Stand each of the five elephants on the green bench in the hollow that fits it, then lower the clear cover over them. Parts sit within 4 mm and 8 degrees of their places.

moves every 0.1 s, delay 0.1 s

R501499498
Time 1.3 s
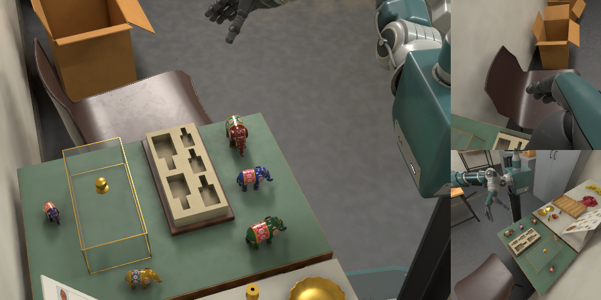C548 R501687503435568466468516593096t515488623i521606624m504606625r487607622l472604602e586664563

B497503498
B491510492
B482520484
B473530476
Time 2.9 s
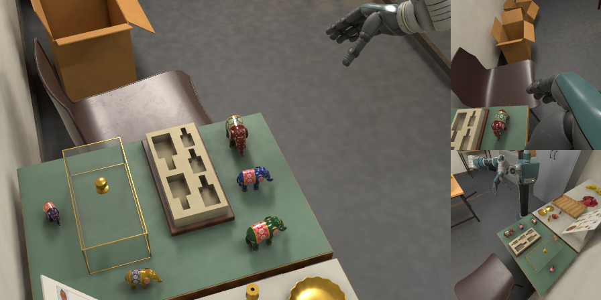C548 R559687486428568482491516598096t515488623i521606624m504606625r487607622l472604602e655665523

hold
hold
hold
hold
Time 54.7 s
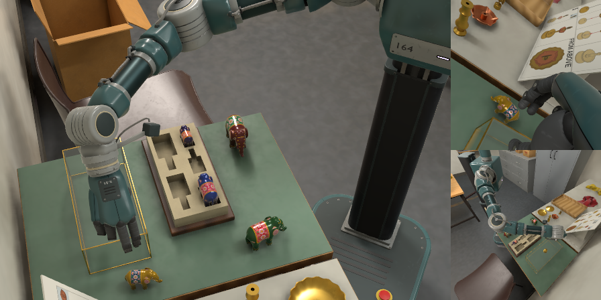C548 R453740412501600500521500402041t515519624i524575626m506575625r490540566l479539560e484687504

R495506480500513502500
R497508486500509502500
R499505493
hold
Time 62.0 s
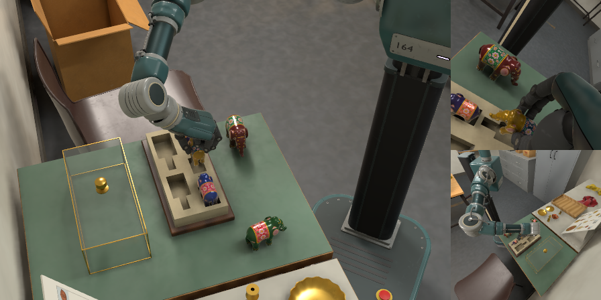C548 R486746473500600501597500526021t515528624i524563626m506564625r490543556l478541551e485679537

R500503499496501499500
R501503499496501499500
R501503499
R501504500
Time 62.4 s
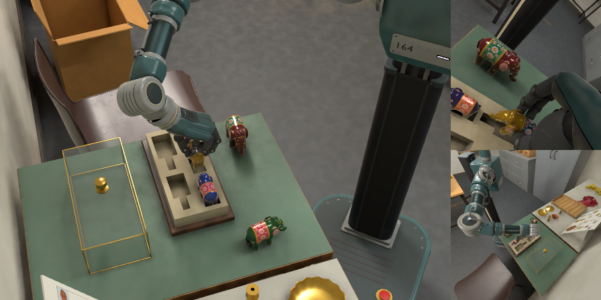C548 R486748473501600496597500524021t515528624i524563625m506564625r489543556l478541551e486678538

R502505500
R502505500
R502505500
R501504501
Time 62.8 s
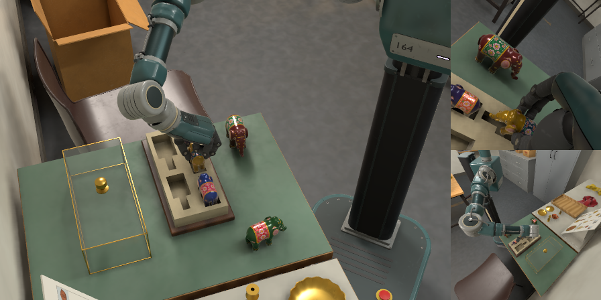C548 R486750472501600496597500525021t515528624i524563625m506564625r489543556l478541551e486679537

R501504502
R501504502
R501505502
R501505502
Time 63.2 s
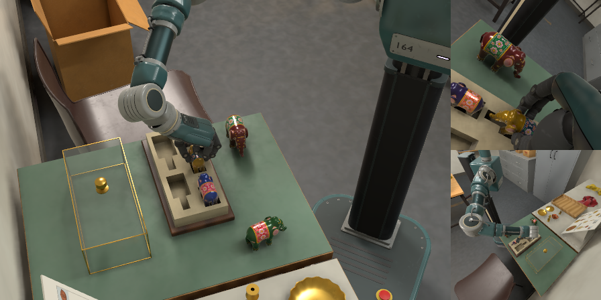C548 R486753473501600496597500525021t515528624i524563625m506564625r489543556l478541551e486680537

R501504501
R501504500
R501505500
R501505501
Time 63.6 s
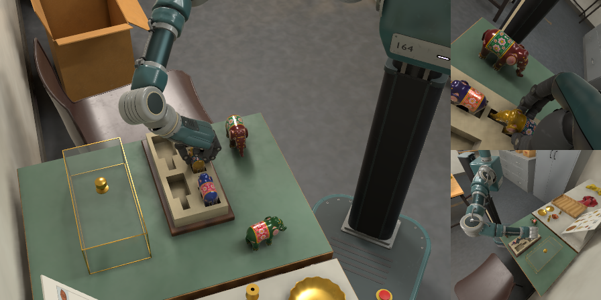C548 R486754473501600496597500525020t515528624i523563625m506564624r489543556l478541551e486681537

R501498501
hold
hold
hold
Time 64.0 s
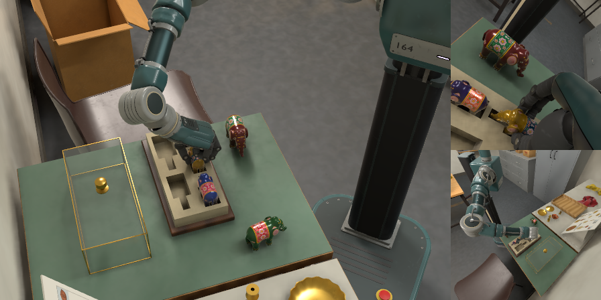C548 R486754473501600496597500525020t515528624i523562625m506564624r489543556l478541551e486680537

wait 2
R501499500t501506499i500498500m500498500
Rt499500500i500499500m500499500
Rt500499500i500501500m500501500
Rt500498500i500502500m500501500
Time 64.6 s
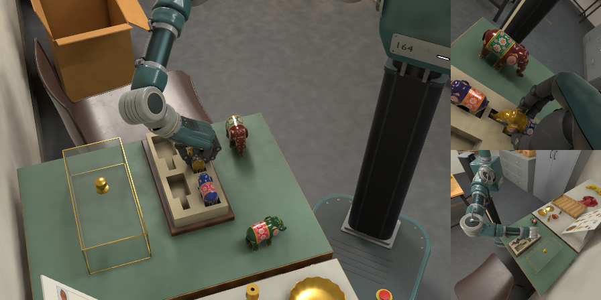C548 R486754473501600496597500525022t514527624i524563626m506565625r489543556l478541551e486680537

Rt500498500i500503500m500502500
Rt500498500i500503500m500503500
Rt500496500i500507500m500505500r500499502l500500502
Rr500498506l500499503
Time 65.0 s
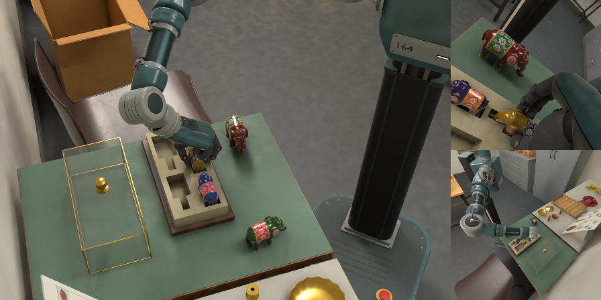C548 R486754473501600496597500525027t514525624i524566626m506568625r489543556l478541551e486680537

Rm500503500r500499505l501498506
hold
R501496500t501500500r500500502l500500503
R501490500r500500502l500500502
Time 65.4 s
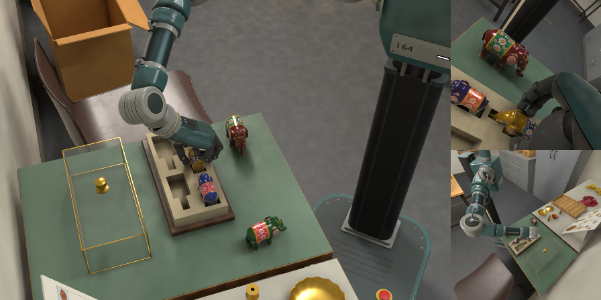C548 R486754473501600496597500525035t514522624i524572626m506571625r490541562l478539557e486680537

R501481501
R501472501r500500502
R501467500l501500501
R501467500
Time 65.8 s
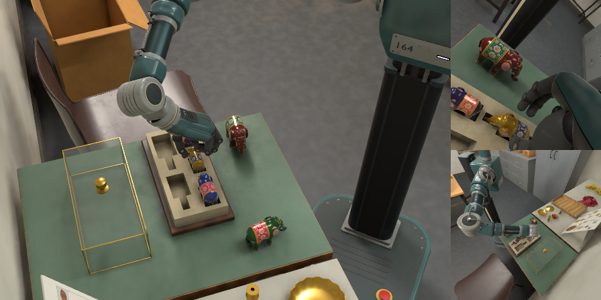C548 R486745473501600496597500525034t515522624i524572626m506571625r490541564l478539558e486677539

R501475500r500499501
R501488500
Rr500499501
hold
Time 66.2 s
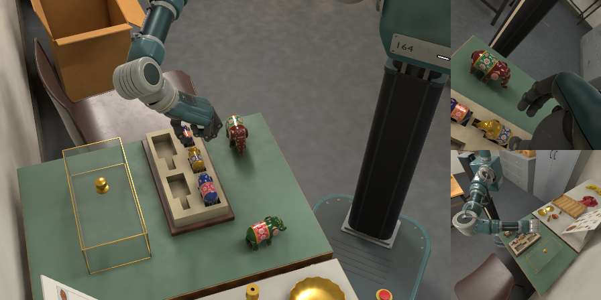C548 R486736473501600496597500525034t515522624i524572626m506571625r490540565l479539559e486675540

hold
B500500497
B501499490
B501498478
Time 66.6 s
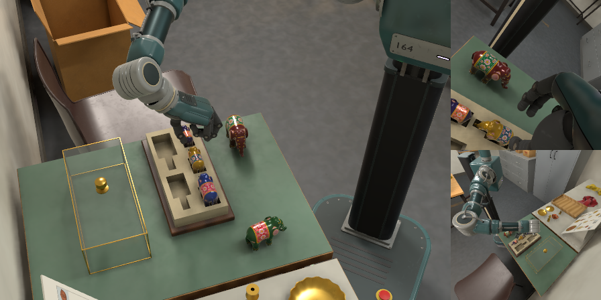C548 R485737474501600496597500524034t515522624i524572626m506571625r490540566l479539559e486675541

B502497466
B502496455
B502494446
R502499500 B502494438
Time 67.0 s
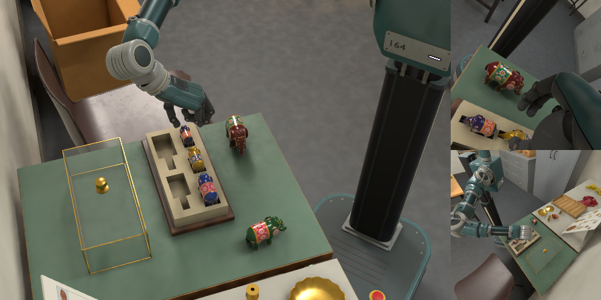C548 R480737490501600496599500511034t515522624i524572626m506571625r490540566l479539559e489675557

B503493432
B504493427
B504493423
B503493421
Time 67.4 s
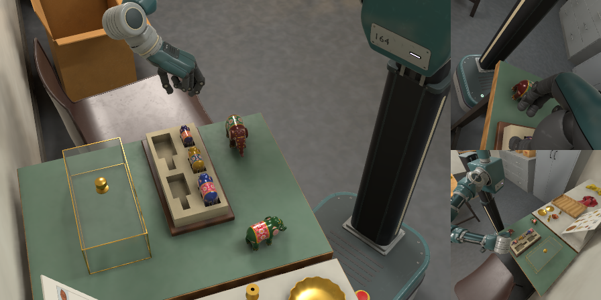C548 R476737519500600496599500489034t515522624i524572626m506571625r490540566l479539559e499675581

B503492421
B503492423
B503493427
B503494433
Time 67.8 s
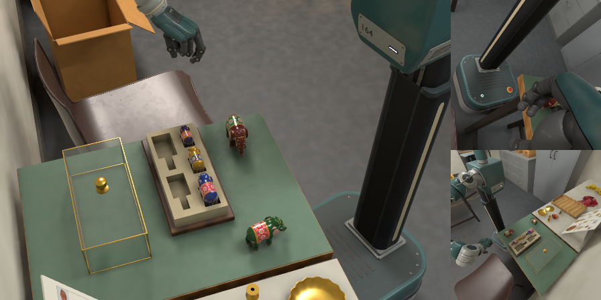C548 R479737550499600496594500467034t515522624i524572626m506571625r490540566l479539559e516675605

B503494440
B503495447
B502496457
B501497467
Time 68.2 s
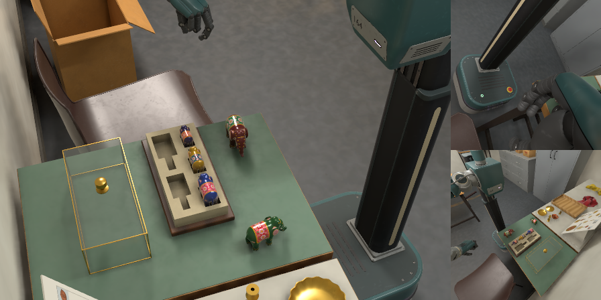C548 R485737570498600496588500452034t515522624i524572626m506571625r490540566l479539559e530675619

B501498479
B501499490
hold
hold
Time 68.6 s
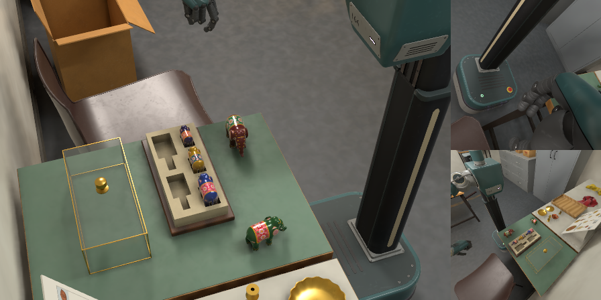C548 R487737575498600497586500449034t515522624i524572626m506571625r490540566l479539559e534675622

hold
hold
R503499488501502499500t500499500i500501500m500502500
R505499475503503499500t500493500i500507500m500507500
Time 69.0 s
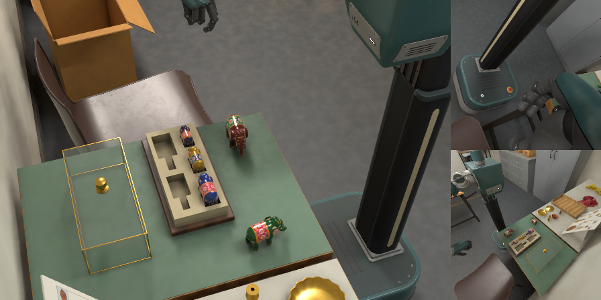C548 R487737574499600497585500448035t515522624i524572626m506572625r490540566l479539559e534675622

R507498461505505498500i500507500m500508500
R509498453505506497500t500494500m500505500
R510498448505507496500
R510498446506508496500
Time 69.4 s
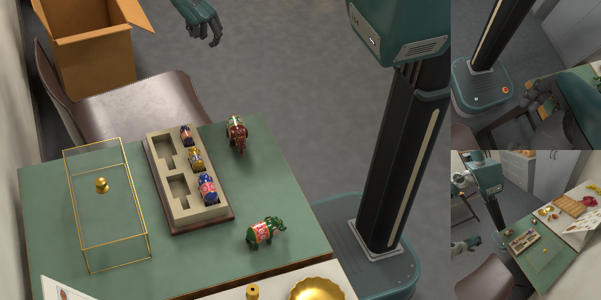C548 R490736555504600505581500441049t515515624i524579626m507579625r490540566l479539559e526683616

R510498444506508496500
R511498444506508496500e474518472
R511499444505508495500e474516469
R510500445505508495500
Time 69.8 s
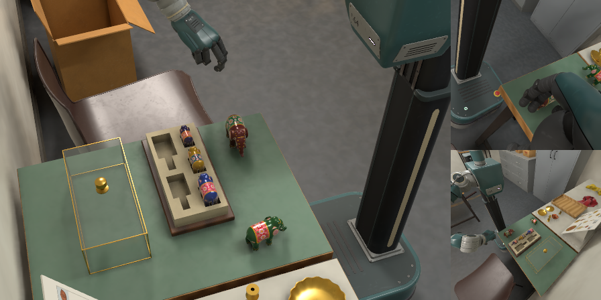C548 R494736531512598513573500432049t515514624i524579626m507579625r490540566l479539559e515691604

R510501445505508495500
R511502445505508495500
R511502445505507495500
R511502445505507495500
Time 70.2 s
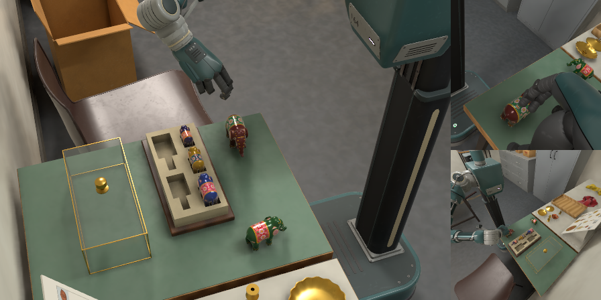C548 R498737508522596519565500424049t515514624i524579626m507579625r490540566l479539559e505699586

R510503445504508495500
R510505445504508495500e488509458
R510505445504508495500e490507457
R510505446504508495500e492507453
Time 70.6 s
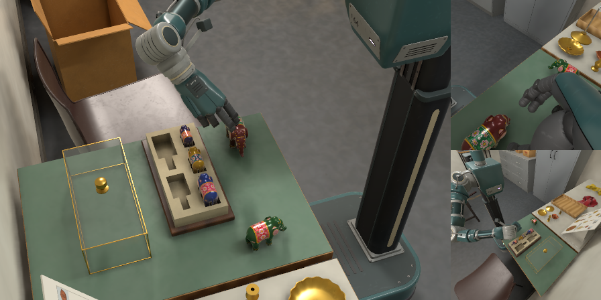C548 R502738484532592522556500417049t515514624i524579626m507579625r490540566l479539559e498703567

R511506446504508495500e496508454
R511507446503508494500e499507454
R510507446503508494500e501505453
R510508447503507494500
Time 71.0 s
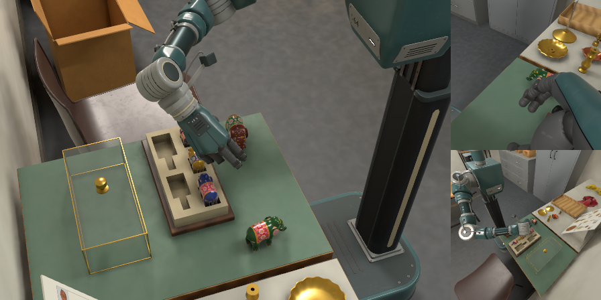C548 R505741461544587523545500411049t515514624i524579626m507579625r490540566l479539559e497706546

R510509447503507494500
R510509447502508494500
R510508449502508495500
R509508453502507495500e512496456
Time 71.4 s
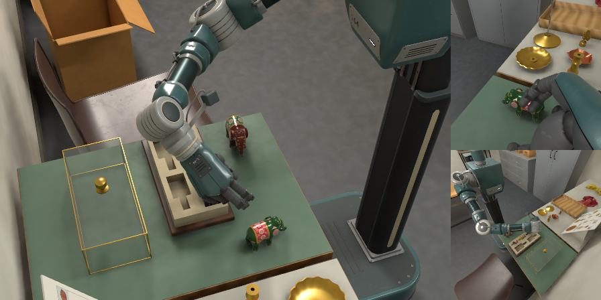C548 R509745438555581521536500407049t515514624i524579626m507579625r490540566l479539559e501707525

R508507462501506496500e509492464
R506505472501504497500e508491473
R503502485500503499500e503493485
hold
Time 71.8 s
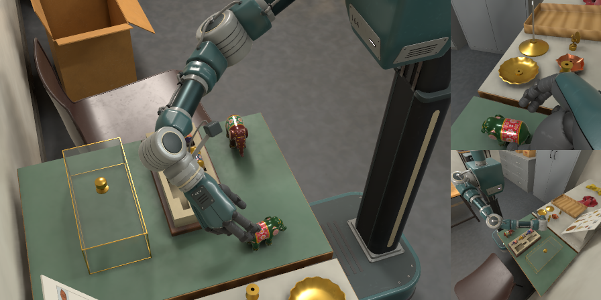C548 R511747425560578519530501405049t515514624i524579626m507579625r490540566l479539559e504704513

hold
R501500501
hold
hold
hold
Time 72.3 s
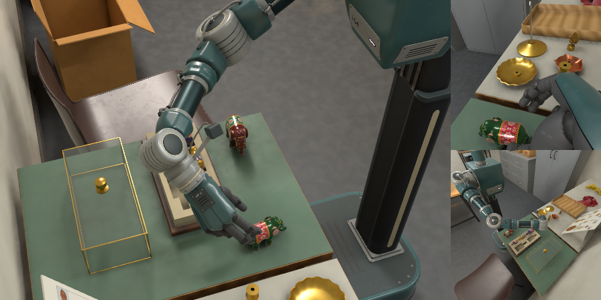C548 R511747425560578518529500404049t515514624i524579626m507579625r490540566l479539559e504704513

R501500501
hold
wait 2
R505505501500497500500
R510510501500494500500e503496490
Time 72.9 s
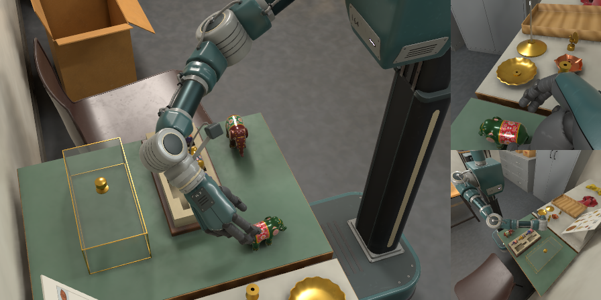C548 R511747425560578519529500404049t515514624i524579626m507579625r490540566l479539559e504704513

R513513501500492500500e503494488
R512514501500493500500e504495488
R510516502500495500500e505501491
R508516502500497500500e506504494
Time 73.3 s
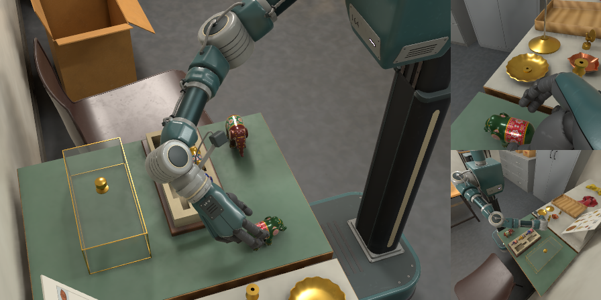C548 R516753426558578525539500408049t515514624i524579626m507579625r490540566l479539559e505703509

R506514502
R504511502
hold
R502502501
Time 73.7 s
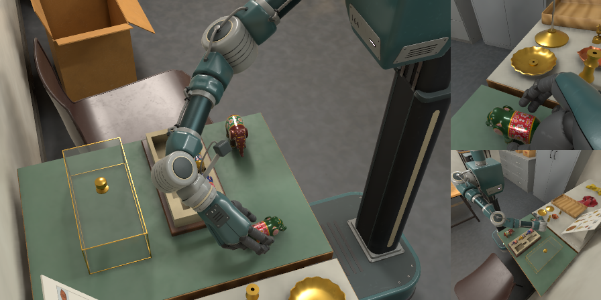C548 R518759427558578526541500409049t515514624i524579626m507579625r490540566l479539559e507705508

Rt500505500i500497500m500498500
Rt500510500i500491500m500492500
Rt500513500i500487500m500488500
Rt500503500i500498500m500495501
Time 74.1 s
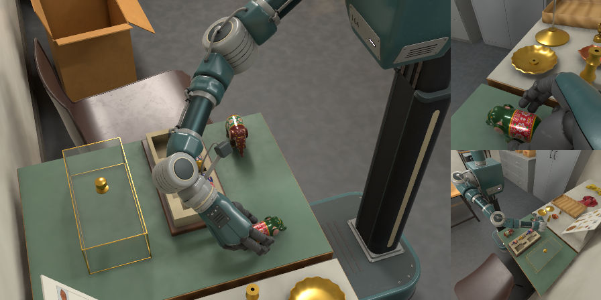C548 R518759427558578526541500409037t515521625i524573626m506574625r490540566l479539559e507705508

Rt500505499i500498499m500499499r500500499
Rt501510497i499496498m500498498r500500497l500500498
Rt501515496i499492498m499494497
Rr500500497l501500497
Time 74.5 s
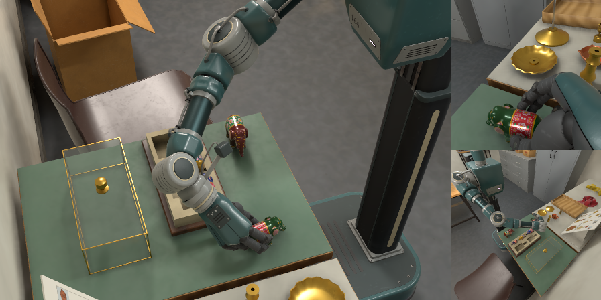C548 R518759427558578526541500409030t515526624i524570625m507571625r490540564l479540558e507705508

Ri499492498m500493498r500500497
Rl501501498
Rr500500497l500500498
Rl500500498
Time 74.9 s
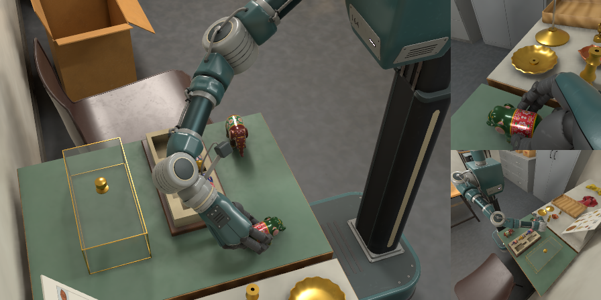C548 R518759427558578526541500409029t515526624i524569625m507570624r490540561l479540555e507705508

Rt502513497r500501497l500500498
R501498500
R500490501r500501498l500501498
R499482502500502500500
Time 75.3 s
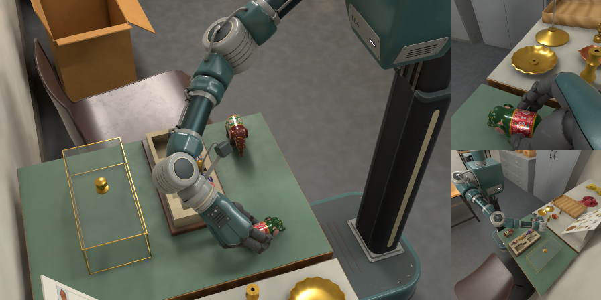C548 R518758427558578526541500409029t515526624i524569625m507570624r490541558l478540553e506704509

R494479505500507500500e485492519
R489479509500512499500i499493499r500501499l500501499e481491529
R486481513500516499500
R485483515500518499500
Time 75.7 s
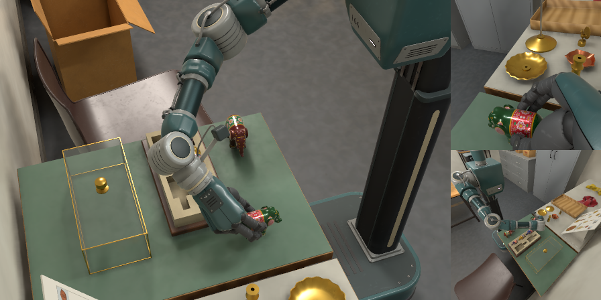C548 R514749430561577517526500403029t515526624i523569625m507570624r490541556l478542551e499701521

R484484515500519499500t501513497r500502499
R484484514500519499500
R485485514500519498500
R485485514500519498500
